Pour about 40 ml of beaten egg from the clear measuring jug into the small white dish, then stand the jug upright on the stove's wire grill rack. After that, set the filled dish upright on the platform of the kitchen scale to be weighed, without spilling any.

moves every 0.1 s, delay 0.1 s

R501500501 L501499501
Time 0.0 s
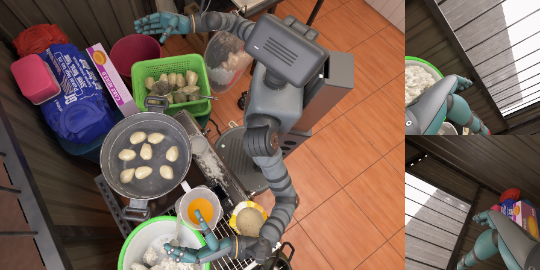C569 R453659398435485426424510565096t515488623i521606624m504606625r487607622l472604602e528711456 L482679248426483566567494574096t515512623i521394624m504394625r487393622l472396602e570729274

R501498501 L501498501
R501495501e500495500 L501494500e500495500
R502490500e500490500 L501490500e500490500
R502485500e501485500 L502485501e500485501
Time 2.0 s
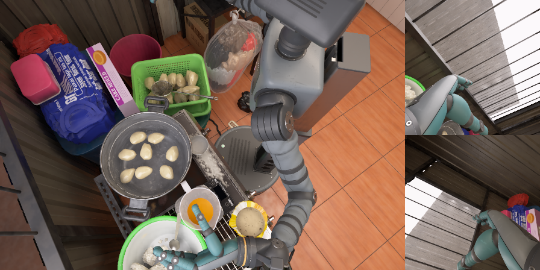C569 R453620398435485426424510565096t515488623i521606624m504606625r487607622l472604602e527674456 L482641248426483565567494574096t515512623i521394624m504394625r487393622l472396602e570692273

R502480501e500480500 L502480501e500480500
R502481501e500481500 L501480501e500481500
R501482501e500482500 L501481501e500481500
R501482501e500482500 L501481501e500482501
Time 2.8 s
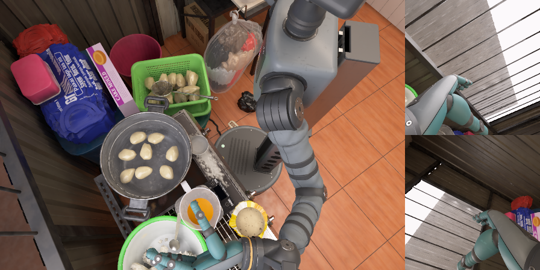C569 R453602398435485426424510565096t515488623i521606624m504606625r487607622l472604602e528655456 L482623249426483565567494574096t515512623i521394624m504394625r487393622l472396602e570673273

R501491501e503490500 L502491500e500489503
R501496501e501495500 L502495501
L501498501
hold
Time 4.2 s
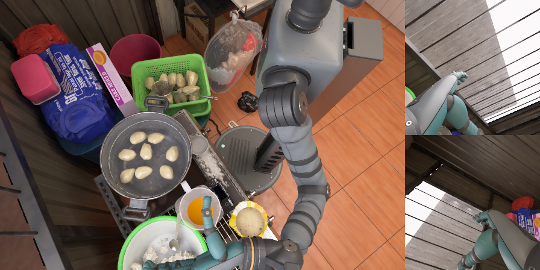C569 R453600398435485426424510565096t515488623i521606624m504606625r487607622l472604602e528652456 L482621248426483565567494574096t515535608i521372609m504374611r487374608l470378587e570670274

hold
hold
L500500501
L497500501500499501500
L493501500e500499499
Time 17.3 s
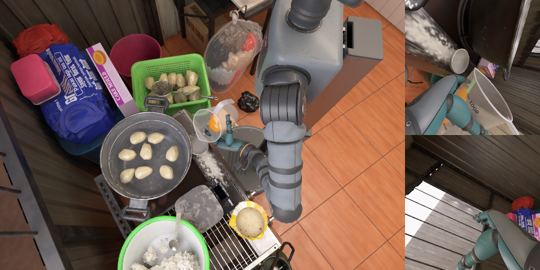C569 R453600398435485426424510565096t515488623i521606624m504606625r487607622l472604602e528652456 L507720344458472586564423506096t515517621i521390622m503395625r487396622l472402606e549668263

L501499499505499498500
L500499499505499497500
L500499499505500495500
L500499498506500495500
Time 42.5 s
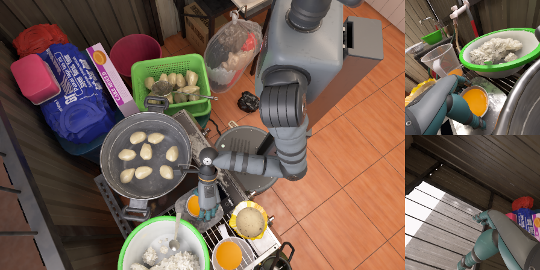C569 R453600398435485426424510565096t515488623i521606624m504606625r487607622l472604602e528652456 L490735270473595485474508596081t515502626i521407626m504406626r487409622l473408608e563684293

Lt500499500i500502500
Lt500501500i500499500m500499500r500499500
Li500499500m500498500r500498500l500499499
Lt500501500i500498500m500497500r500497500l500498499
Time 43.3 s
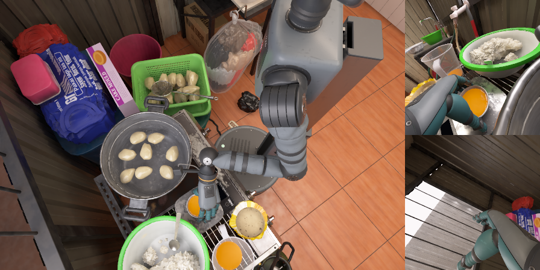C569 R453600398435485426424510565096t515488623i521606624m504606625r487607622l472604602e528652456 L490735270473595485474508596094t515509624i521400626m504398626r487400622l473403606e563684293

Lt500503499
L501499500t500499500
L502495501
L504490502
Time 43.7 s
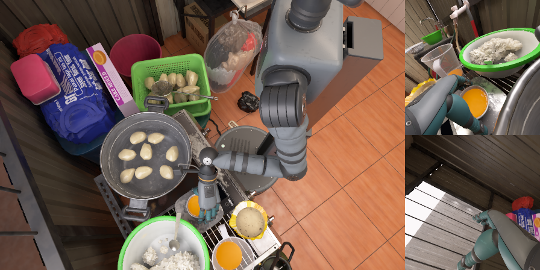C569 R453600398435485426424510565096t515488623i521606624m504606625r487607622l472604602e528652456 L490735270473595485474508596096t515511623i521396625m504396626r487396622l472397603e563684293

L506481503
L509472505
L514465509
L518461512
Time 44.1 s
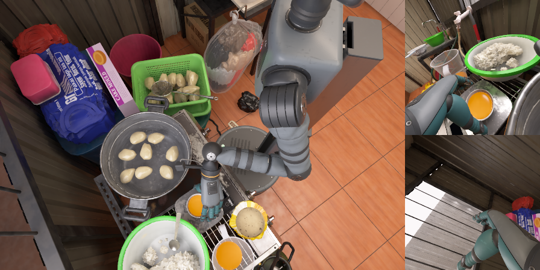C569 R453600398435485426424510565096t515488623i521606624m504606625r487607622l472604602e528652456 L494723272473595485474508596096t515510623i521396625m504396626r487396622l472397603e567682292

L518464512
L516471511
L511481508
L507488504
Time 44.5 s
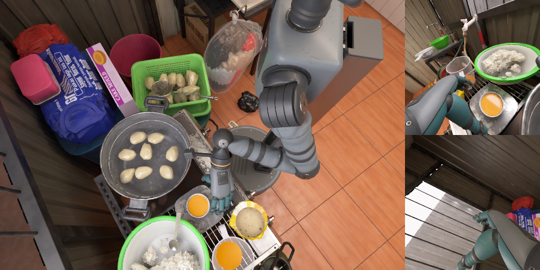C569 R453600398435485426424510565096t515488623i521606624m504606625r487607622l472604602e528652456 L500710277473595485474508596096t515510623i521396625m504396626r487396622l472397603e571680293

L504494501e499499496
hold
L501501500
hold
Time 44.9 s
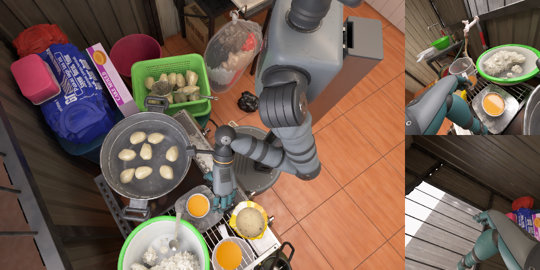C569 R453600398435485426424510565096t515488623i521606624m504606625r487607622l472604602e528652456 L501708277473595485474508596096t515510623i521396625m504396626r487396622l472397603e571680292

hold
hold
hold
hold
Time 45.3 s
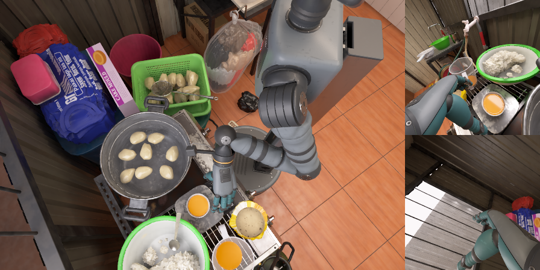C569 R453600398435485426424510565096t515488623i521606624m504606625r487607622l472604602e528652456 L501709277473595485474508596096t515510623i521396625m504396626r487396622l472397603e571680292

hold
hold
hold
hold
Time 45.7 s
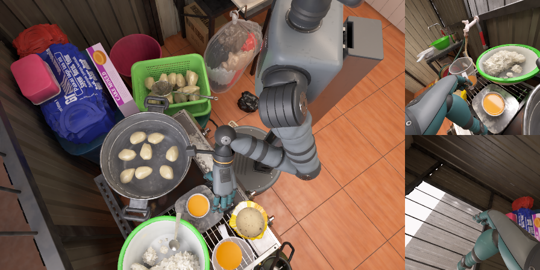C569 R453600398435485426424510565096t515488623i521606624m504606625r487607622l472604602e528652456 L501709277473595485474508596096t515510623i521396625m504396626r487396622l472397603e571680292

hold
hold
hold
hold
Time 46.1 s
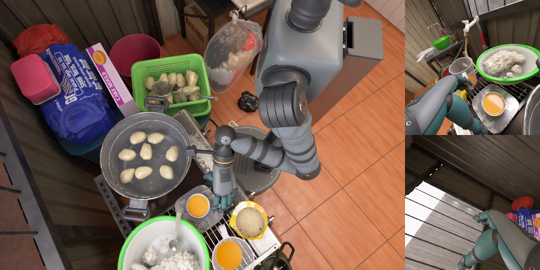C569 R453600398435485426424510565096t515488623i521606624m504606625r487607622l472604602e528652456 L501709277473595485474508596096t515510623i521396625m504396626r487396622l472397603e571680292

done
